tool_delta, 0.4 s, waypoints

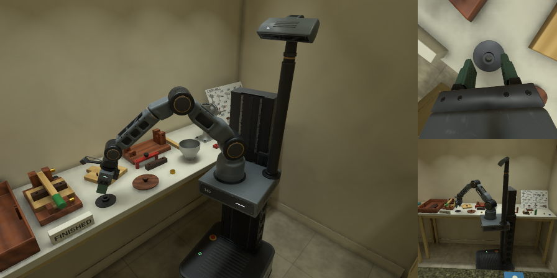R -448 663 859, -37 93 -7, -18 0 98, 50. Base. Camera 745, 1 44 90, 100 -2 0

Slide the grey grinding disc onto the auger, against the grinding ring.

R491499549500501501500 B500500500
